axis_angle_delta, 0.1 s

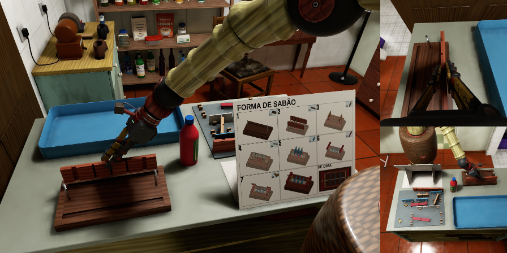R 603 451 105, 14 64 -75, 98 -22 -1, 12. Base. Camera -14 502 678, 71 -35 -61, -44 -90 1

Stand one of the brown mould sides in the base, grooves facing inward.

position: -0.1 -0.1 -1.1; rotation: -0.78 -0.61 -0.13 0.3; gripper: 0.0
base: 0.0 0.0 0.0
